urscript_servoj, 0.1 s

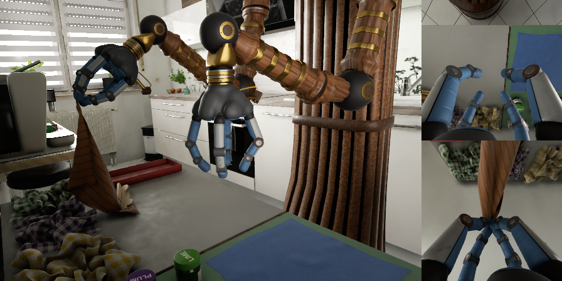R joints -16 14 11 110 -7 -73 -41, 823 -177 1063, 78 -1 -63, 45 70 55, 7, tips 0 -14 177, 7 -2 174, 1 13 175, -10 1 175. L joints -5 13 -8 103 2 -116 -32, 614 141 903, 0 0 -100, -70 71 0, 64, tips 0 42 179, 42 0 179, 0 -42 179, -42 0 179. Torso joints 493. Base. Camera 1007 630 1100, -58 -79 -22, -80 60 -5
servoj([-0.2835, 0.2469, 0.1921, 1.9273, -0.1162, -1.2664, -0.7168]) # right
rq_move(246) # right
set_thumb([0.000, -0.014, 0.177]) # right
set_index([0.007, -0.002, 0.174]) # right
set_middle([0.001, 0.013, 0.175]) # right
set_ring([-0.010, 0.001, 0.175]) # right
servoj([-0.0851, 0.2319, -0.1351, 1.8052, 0.0269, -2.0221, -0.5610]) # left
rq_move(171) # left
set_thumb([0.000, 0.042, 0.179]) # left
set_index([0.042, 0.000, 0.179]) # left
set_middle([0.000, -0.042, 0.179]) # left
set_ring([-0.042, 0.000, 0.179]) # left
set_torso([0.493])
set_base([0.000, 0.000, 0.0000])

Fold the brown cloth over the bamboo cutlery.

servoj([-0.2886, 0.2446, 0.1872, 1.9380, -0.1275, -1.2494, -0.7104]) # right
rq_move(255) # right
set_thumb([0.000, -0.006, 0.173]) # right
set_index([-0.002, 0.000, 0.169]) # right
set_middle([0.000, 0.001, 0.169]) # right
set_ring([0.002, 0.000, 0.169]) # right
set_base([0.000, 0.000, -0.0005])
